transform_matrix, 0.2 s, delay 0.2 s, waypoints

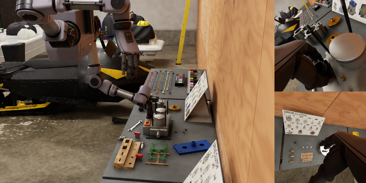R 377 -456 1452, -40 23 -89, 71 -54 -46, 96, tips 15 -12 123, 26 105 124, 5 106 125, -16 106 122, -40 102 103. L 366 379 889, 3 0 -100, 3 -100 0, 38, tips 15 -20 124, 23 -73 125, 5 -73 125, -12 -42 57, -28 -40 52. Base. Camera 614 -1584 1753, -16 93 -33, 99 16 -2
right matrix: 0.583 0.708 -0.398 0.377 0.811 -0.538 0.232 -0.456 -0.050 -0.458 -0.888 1.452; gripper: 0.096; thumb: 0.015 -0.012 0.123; index: 0.026 0.105 0.124; middle: 0.005 0.106 0.125; ring: -0.016 0.106 0.122; little: -0.040 0.102 0.103
left matrix: 0.999 0.033 0.029 0.366 0.033 -0.999 0.003 0.379 0.029 -0.002 -1.000 0.889; gripper: 0.038; thumb: 0.015 -0.020 0.124; index: 0.023 -0.073 0.125; middle: 0.005 -0.073 0.125; ring: -0.012 -0.042 0.057; little: -0.028 -0.040 0.052
base: 0.000 0.000 0.000

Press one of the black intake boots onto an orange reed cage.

right matrix: 0.585 0.705 -0.401 0.377 0.810 -0.535 0.240 -0.456 -0.045 -0.465 -0.884 1.452
left matrix: 0.999 0.033 0.029 0.366 0.033 -0.999 0.002 0.379 0.029 -0.001 -1.000 0.888; gripper: 0.049; thumb: 0.015 -0.017 0.125; index: 0.023 -0.078 0.125; middle: 0.005 -0.083 0.125; ring: -0.012 -0.041 0.062; little: -0.027 -0.038 0.058
